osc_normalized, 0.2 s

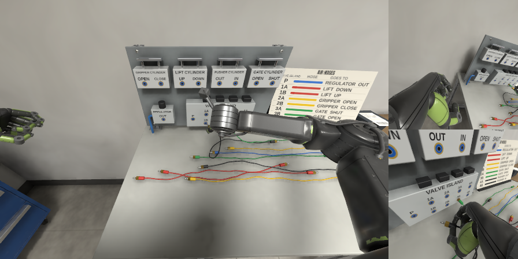R 538 -81 972, 37 38 -85, 62 -78 -7, 0, tips 18 37 106, 19 59 108, 6 45 63, -10 43 56, -22 42 51. L 406 432 1088, 14 -78 -62, -99 -17 -1, 15, tips 17 -25 107, 17 -68 108, 6 -44 74, -10 -40 66, -21 -39 60. Base. Camera 106 1 1343, 76 -1 -65, -2 -100 0

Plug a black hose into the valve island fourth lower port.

[0.008, -0.341, -0.019, 0.016, 0.006, -0.212, 1.00, 0.000, 0.000, 0.000, 0.000, 0.000, 0.000, 0.000, 0.000, 0.000, 0.000, 0.000, 0.000, 0.000, 0.000, 0.000, 0.000, 0.000, 0.000, 0.000, 0.000, 0.000, 0.68, 0.000, 0.000, 0.000, 0.000, 0.000, 0.000, 0.000, 0.000, 0.000, 0.000, 0.000, 0.000, 0.000, 0.000, 0.000, 0.000, 0.000, 0.000]
